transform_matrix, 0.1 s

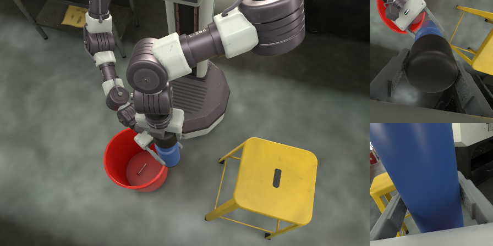R 539 116 710, 47 89 0, 89 -47 0, 73. L 530 105 907, -1 1 -100, -8 100 1, 72. Camera 747 242 1604, -35 -12 -93, -28 96 -2
right matrix: 0.002 0.885 0.465 0.539 -0.003 -0.465 0.885 0.116 1.000 -0.004 0.002 0.710; gripper: 0.073
left matrix: -0.997 -0.083 -0.006 0.530 -0.083 0.997 0.006 0.105 0.005 0.007 -1.000 0.907; gripper: 0.072

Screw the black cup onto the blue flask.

right matrix: 0.002 0.885 0.465 0.539 -0.003 -0.465 0.885 0.116 1.000 -0.003 0.002 0.711; gripper: 0.064
left matrix: -0.997 -0.083 -0.004 0.530 -0.083 0.997 0.002 0.100 0.003 0.002 -1.000 0.899; gripper: 0.063
